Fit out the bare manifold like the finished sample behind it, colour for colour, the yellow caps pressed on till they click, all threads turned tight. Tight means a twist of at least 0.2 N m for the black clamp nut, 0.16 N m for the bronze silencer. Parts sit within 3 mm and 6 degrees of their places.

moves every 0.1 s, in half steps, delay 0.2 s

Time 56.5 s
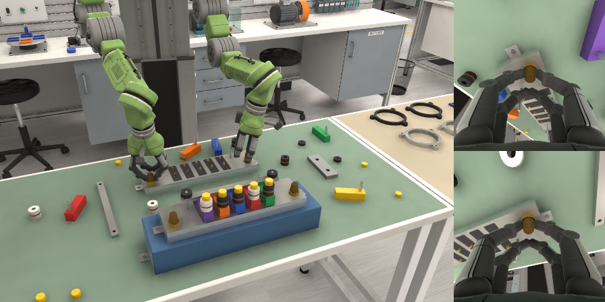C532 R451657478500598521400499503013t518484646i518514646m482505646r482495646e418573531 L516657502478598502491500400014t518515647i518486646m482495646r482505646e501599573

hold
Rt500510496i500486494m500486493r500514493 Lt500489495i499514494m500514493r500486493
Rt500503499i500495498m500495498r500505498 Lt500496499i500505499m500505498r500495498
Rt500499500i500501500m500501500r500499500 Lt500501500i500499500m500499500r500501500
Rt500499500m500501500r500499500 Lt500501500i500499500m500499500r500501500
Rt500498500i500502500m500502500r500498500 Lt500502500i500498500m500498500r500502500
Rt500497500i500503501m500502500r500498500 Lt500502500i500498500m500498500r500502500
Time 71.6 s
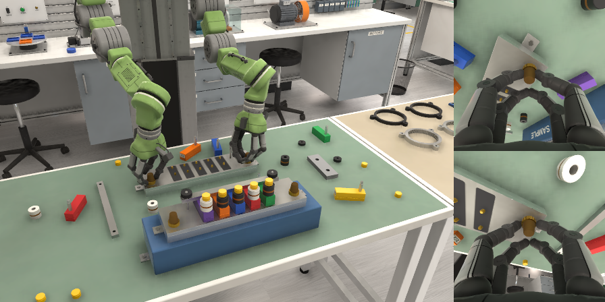C532 R448658476483598514435500424023t518480647i518519647m482507647r482493647e420581533 L518658498486597483580501440013t519514644i518485644m482495645r482504644e498598581

Rt500544469i500444449m500450444r500550444
Rt500542470m500451446r500549446
R500502502500504500500t500540472i500448454m500451449r500549448 L498504504500506498500
R500506504502512500500t500539471i500448452m500451448r500549447 L498504506500510498500
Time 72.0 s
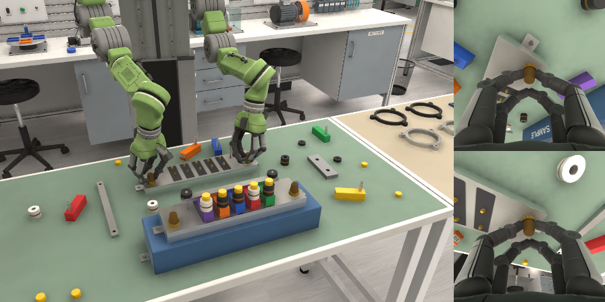C532 R448658476483598514435500424012t518486644i518514644m482504644r482496645e420581533 L518658498486597483580501440013t519514644i518485644m482495645r482504644e498598581

R500506504502524500500 L498504506500516498500
R500506506502534498500 L498504506500524498500
R500506506502534498500 L498504506500526498500
R500504506502524500500 L498504506498520498500
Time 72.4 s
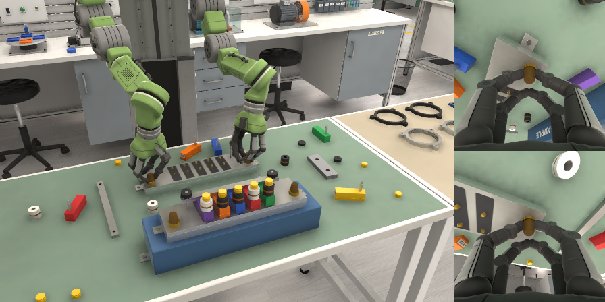C532 R448658477484598515428499430012t518486644i518514644m482504644r482496645e420580533 L518658498485597484576501435013t519514644i518485644m482495645r482504644e499598580

R500504504502514500500
L500504506500506498500
hold
L500504504500502498500
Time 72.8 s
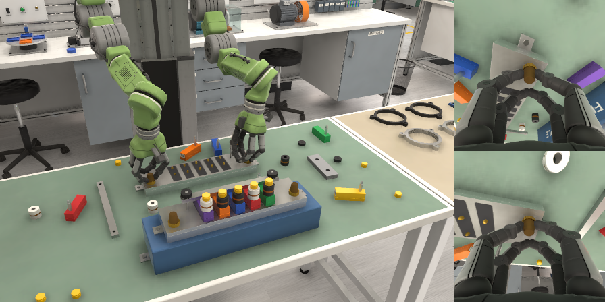C532 R449658477488598517417499444012t518486644i518514644m482504644r482496645e420579532 L517658499483597485567501426013t519514644i518485644m482495645r482504644e499598579

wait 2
Rt501522489i500467482m500469479r500532479
Rt500499500i500499500m500499500r500501500
Ri500501500m500501500r500499500 Li501552451
Rt500498500i500502500
R498506504502502500500t500498500i500503500m500501499r500499499
Rt500497500i500503501m500501499r500499499
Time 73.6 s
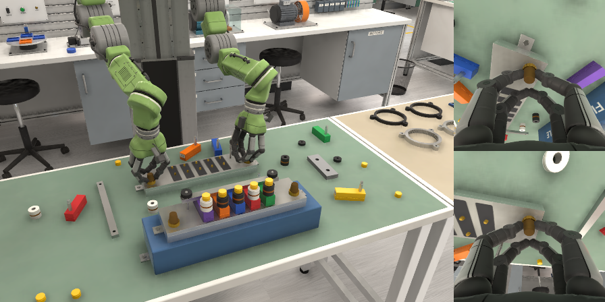C532 R449658477488598517417499444015t518484644i518515645m482506646r482494646e420579532 L517658499483597486566501425013t519514644i518485644m482495645r482504644e499598579

Rt500492501i500509502m500510500r500490500
Rt501490502i500512503m500514501r500486501
Rt501493502i500513504m500513502r500487502
Rt501498501i500506501m500509501r500488501
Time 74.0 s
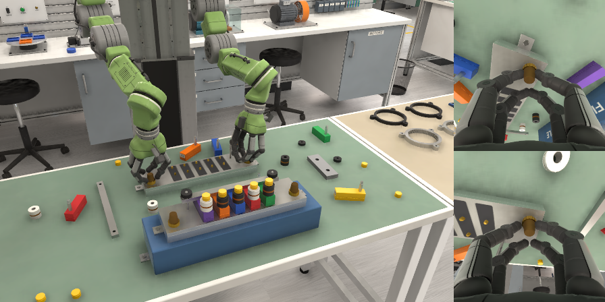C532 R449658477488598517416500445020t518480645i518516644m482509645r482491645e420579532 L517658499483597486566501425013t519514644i518485644m482495645r482504644e499598579

Rt500502501i500499501m500504501r500488502
Rt500503500i500496499r500491501
Rt500508498i500486496m500488496r500505498
Rt500517494i500474490m500476490r500517492
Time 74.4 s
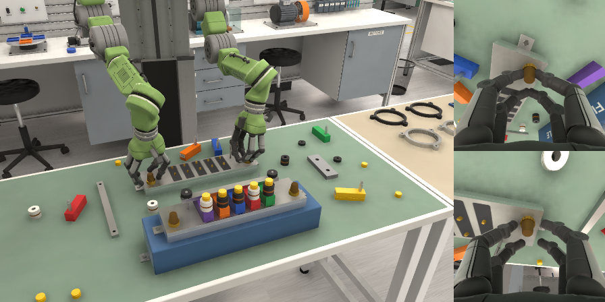C532 R448658477489598518416501445037t518474647i518526647m482522646r482484645e419579532 L517658499483598486566501425013t519514644i518485644m482495645r482504644e499598579

Rt500517494i500475490m500475490r500519491
Rt500496502i500506503m500511504r500486504
R502500504500500502500t500494503i500508503m500517506r500482506 Li501552451
Rt500493503i500509503r500484505 Li501552451
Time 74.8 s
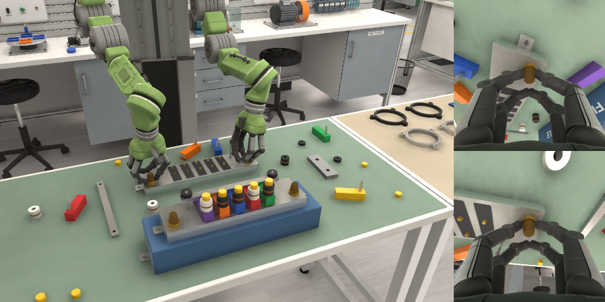C532 R448658477488598518416500445019t518482645i518517644m482506641r482494641e420579532 L517658499483597486566501425013t519514644i518485644m482495645r482504644e499598579

R504502506r500487503 Li501552451
Rt500495501r500487502 Li501552451
Ri500502500r500485502 Li501552451
Ri500498500r500484502 Li501552451
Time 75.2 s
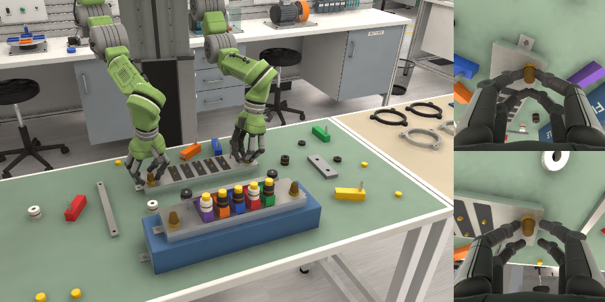C532 R448658477488598518416500445031t518478647i518525647m482522646r482486645e420579532 L517658499483598486566501425013t519514644i518485644m482495645r482504644e499598579

Rr500483502 Li501552451
Rr500482502 Lt499461473i502552451
Rt500504500i500494499m500496500r500499501 Li502552451
Rt500505500i500494499r500502501 Li502552451
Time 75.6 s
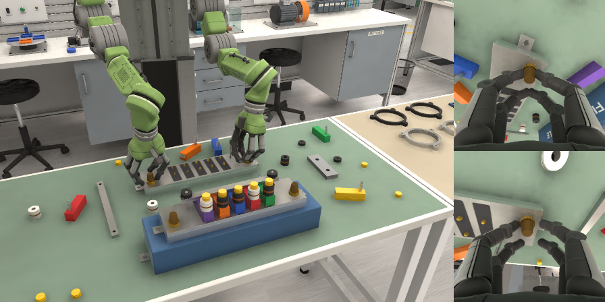C532 R448658477488598519416501445031t518477647i518524647m482523646r482483646e420579532 L517658499483598486566501425013t519514644i518485644m482495645r482504644e499598579

Ri500494499m500496500 Li502552451
Rt500505500i500498499m500496500r500503501 Li502552451
Rt500499500m500496500r500503501 Li502552451
Rt500499500i500497499m500496500r500504501 Li502552451
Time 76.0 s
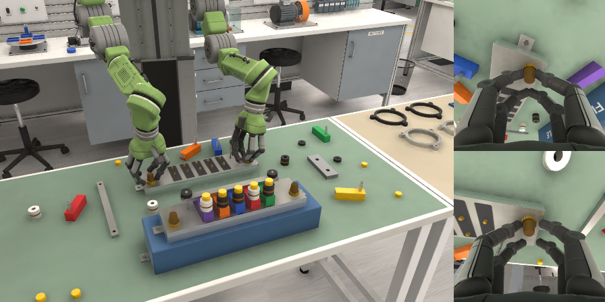C532 R448658477488598519416501445027t518481647i518524648m482519646r482487646e420579532 L517658499483597486566501425013t519514644i518485644m482495645r482504644e499598579

Ri500497499m500496500r500504500 Li502552451
Ri500498499m500496500r500505500 L500504506i502552451
Rm500496500r500505499 Li502552451
Rm500495500r500504500 Li502552451
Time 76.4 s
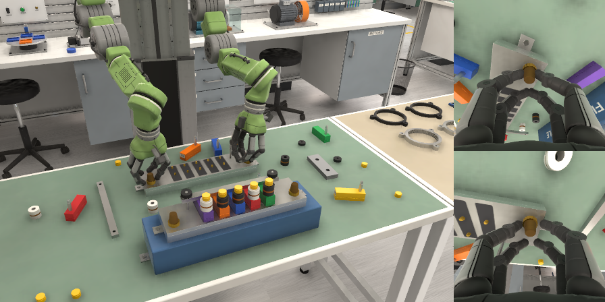C532 R449658478488598518416500445028t518482646i518525647m482514646r482491647e420579532 L517658499483597486566501425013t519514644i518485644m482495645r482504644e499598579

Ri500498499m500495500 Li502552451
Rm500495500 Li502552451
Rm500495500 Li502552451
Rt500499501m500497500 Li502552451
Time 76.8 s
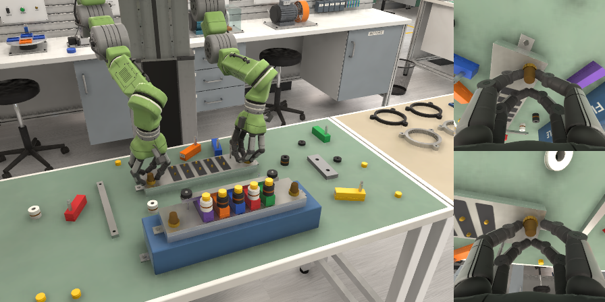C532 R449658478488598518416500445028t518482646i518526647m482510647r482495647e420579532 L517658499483597486566501425013t519514644i518485644m482495645r482504644e499598579

Rt500517494i500473490m500475486r500526485 Li502552451
Rt500533481i500451471m500457464r500545462 Li502552451
Rt500542469i500440451m500448443r500552440 Li502552451
Rm500449445r500551442 Li502552451
R498502502500504500500i500439450r500551442 L500504506500506498500i502552451
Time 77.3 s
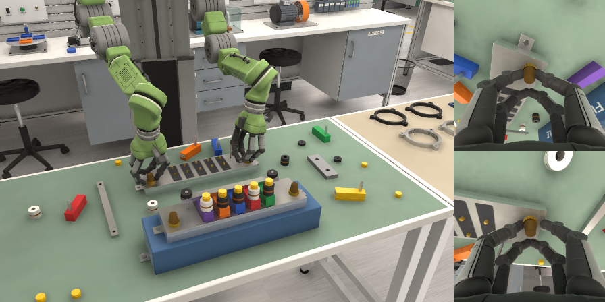C532 R449658478488598518416500445025t518485646i518526647m482506646r482497646e420579532 L517658499483597486566501425013t519514644i518485644m482495645r482504644e499598579

R498502502500514500500t501536474m500449446r500551443 L500504506500512498500i502552451
R498502502500524500500 L498504506500518498500i502552451
R500502504500532500500 L499504508500524498500i502552451
R500502502502534500500 L499504508498526498500i502552451
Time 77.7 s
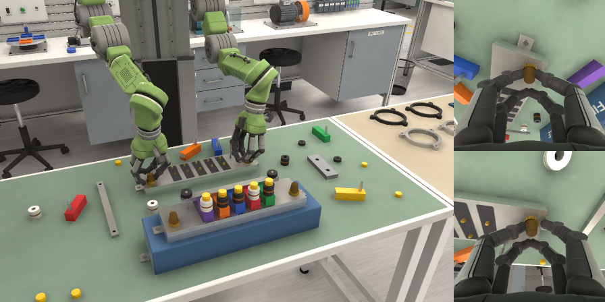C532 R449658478488598518415499447021t517489642i518527647m482506645r482497645e420579532 L517658499482597486565501424013t519514644i518485644m482495645r482504644e499598579

R500504502502526498500i500448458 L498504506500520498500i502552451
R498504504502516500500 L500504506500512498500i502552451
Li502552451
Lt498462473i502552450
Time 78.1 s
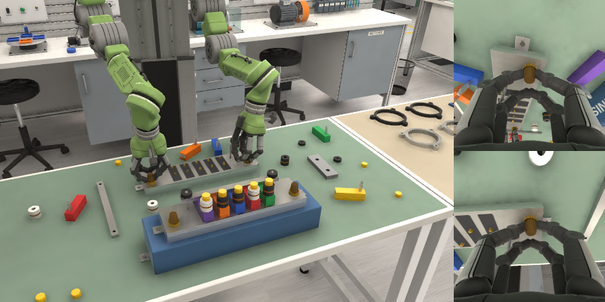C532 R450658478492598520405499468011t517491643i518517644m482506645r482497645e419577532 L517658499480597489552501414013t519514644i518485644m482495645r482504644e500598578

Li502552450
Li502552450
R498506504502506500500 L500504506500506498500i503552450
R498506504502512500500 L500504506500512498500i503552450
R500506504500518498500e494512500 L500504506500520498500i503552450
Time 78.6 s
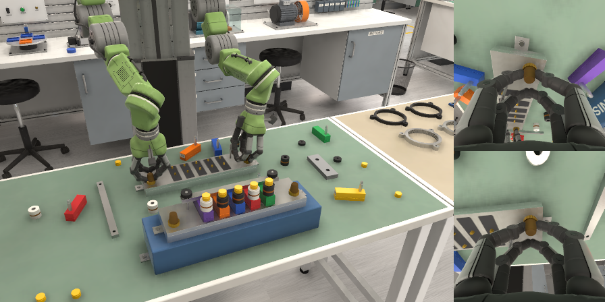C532 R450658478492598520405499470011t517490643i518517644m482506645r482497645e420577531 L517658499480597489551501414013t519514644i518485644m482495645r482504644e500598578

R500506504500524498500 L501504508498528498500i503552450
R500504504502526500500 L501504508498528498500i503552450
R500506504502520500500 L501506508500520498500t499462474i503552450
R498506506502512500500 L503506508500514498500i503552450
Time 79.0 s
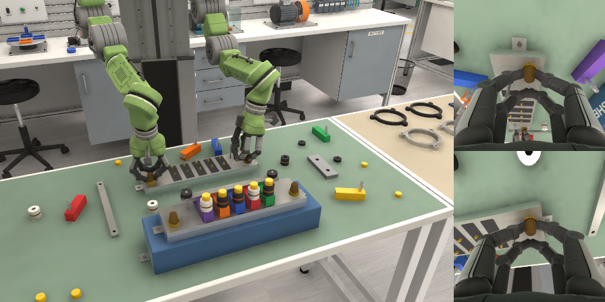C532 R451658478495598520402499483011t516490643i518517644m482506645r482497645e419578532 L516658500478597491539500408012t518513644i518485645m482495645r482504644e500598576

R498506506502508500500 Li503552450
Li503552450
Li503552449
Li503552449
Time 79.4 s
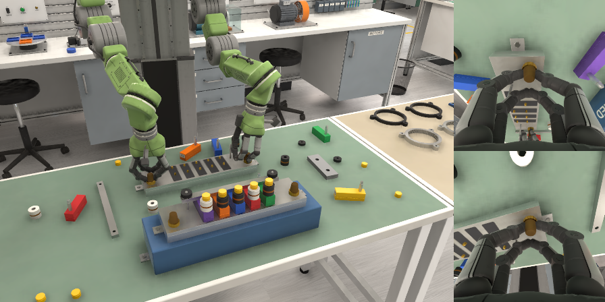C532 R451658478496598520401499489010t516490643i518517644m482506645r482497645e419578532 L516658500478597493533501405012t518513644i518485645m482495645r482504644e501598576

Rt502532477i500452463m500452453r500548450 Lt500479490i502534480m500532479r500468479
Rt502516491i500468484m500471479r500528478 Lt500499500i500501500m500501500r500499500
Rt501495502i500495500m500504498r500494498 Lt500501500i500499500m500499500r500501500
Rt501487504i500506503m500517501r500480501 Lt500502500i500498500
R498506506t501485504i500508503 L502506506500502498500t500501499i500497500m500499499r500501499
Rt502487503i500509503 Lt500502499i500496500m500499499r500501499
Rt502496501i500510503 Lt500510501i500488502m500487501r500513501
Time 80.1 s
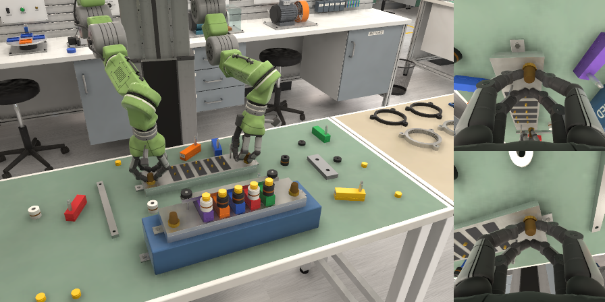C532 R451658478497598520401499490015t517485645i518517645m482509644r482492644e419578532 L516658500478597493532500405015t518516645i518485644m482493646r482507646e501598576

Rt501501500 Lt500519502i500480502m500478501r500522501
Ri500503501 Lt500528502i500478502m500474502r500527502
Rt500501500i500502501 Lt500522501i500480501m500475501r500525501
Ri500501500 Lt500517500i500478500m500478500r500523500
